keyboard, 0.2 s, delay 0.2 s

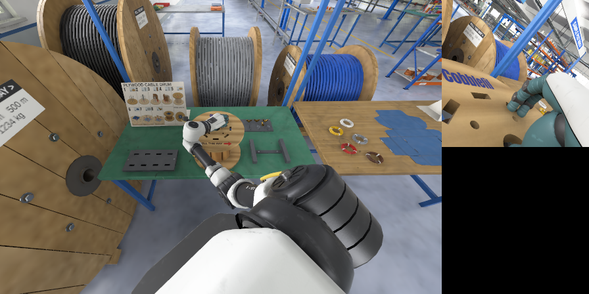R 5 559 601, 40 83 39, 60 -56 57, 37, tips 15 22 124, 24 73 125, 6 75 125, -10 43 56, -22 42 51. Base. Head -41 51. Camera 1546, 0 78 63, 100 0 0

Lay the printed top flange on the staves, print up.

> f3 x15
